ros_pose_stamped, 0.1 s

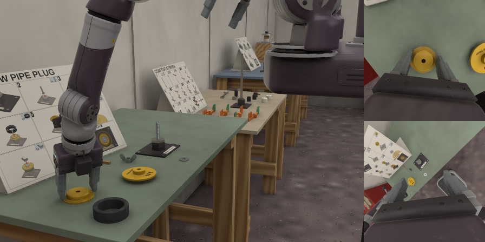R 333 -168 397, 43 3 -90, -57 -76 -30, 94. L 528 290 23, 28 -23 -93, -60 -80 2, 63. Base. Camera -20 970 395, 37 -89 -25, -92 -38 -1
right_pose: {position: {x: 0.3328, y: -0.1675, z: 0.3971}, orientation: {x: -0.917, y: 0.331, z: -0.203, w: 0.091}}
right_gripper: {position: 0.0940}
left_pose: {position: {x: 0.5277, y: 0.2900, z: 0.0233}, orientation: {x: 0.933, y: -0.308, z: 0.174, w: 0.067}}
left_gripper: {position: 0.0629}
base: {forward: 0.0000, left: 0.0000, turn_left: 0.000}

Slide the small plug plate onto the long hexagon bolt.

right_pose: {position: {x: 0.3329, y: -0.1675, z: 0.3970}, orientation: {x: -0.917, y: 0.331, z: -0.203, w: 0.091}}
left_pose: {position: {x: 0.5283, y: 0.2894, z: 0.0229}, orientation: {x: 0.933, y: -0.308, z: 0.174, w: 0.067}}
left_gripper: {position: 0.0229}
base: {forward: -0.0001, left: 0.0000, turn_left: 0.000}
